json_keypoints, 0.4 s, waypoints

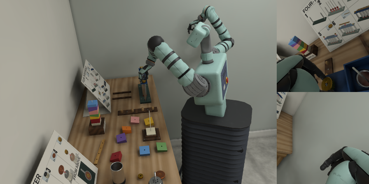R 259 -485 1251, 12 6 -99, 97 -24 10, 23, tips 12 15 104, 13 64 105, 5 36 62. L 463 28 1052, 0 0 -100, -54 -84 0, 13, tips 13 -22 104, 12 -58 105, 5 -36 62. Base. Camera -175 1335 1748, 41 -78 -47, -90 -42 -9
{"right": {"points": [245.0, -492.3, 1369.9, 238.4, -479.8, 1248.8, 280.1, -490.2, 1253.2], "thumb": [12.1, 14.6, 104.1], "index": [12.6, 64.5, 105.1], "middle": [5.3, 36.3, 62.0]}, "left": {"points": [463.5, 27.8, 1172.4, 454.5, 13.9, 1052.4, 472.1, 41.5, 1052.3], "thumb": [12.7, -21.7, 104.1], "index": [12.5, -57.8, 105.3], "middle": [5.5, -36.3, 61.8]}, "base": [0.0, 0.0, 0.000]}

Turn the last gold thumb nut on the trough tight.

{"right": {"points": [245.0, -492.2, 1370.0, 238.4, -479.8, 1248.9, 280.1, -490.2, 1253.2], "thumb": [12.3, 14.4, 104.1], "index": [12.7, 64.5, 105.0], "middle": [5.3, 36.4, 61.5]}, "left": {"points": [463.8, 27.7, 1171.5, 454.1, 24.6, 1051.5, 472.7, 32.0, 1051.5], "thumb": [14.0, -35.2, 100.6], "index": [14.6, -43.3, 100.6], "middle": [5.5, -36.3, 57.5]}}
